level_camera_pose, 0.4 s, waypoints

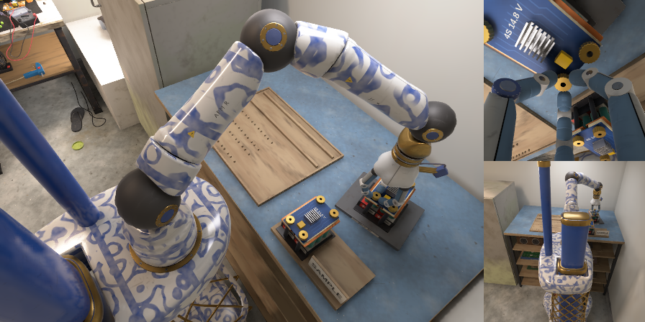R 345 631 390, -1 100 1, -60 0 -80, 19, tips 0 -18 147, 15 6 146, -15 9 147. Base. Camera 1597, 1 79 61, 100 -2 0
R586658348499600501440500420019t500500500i500500500m500500500 B500500500

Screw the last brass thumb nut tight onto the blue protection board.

R586657347499600500518500402023t500498499i501502500m497501500
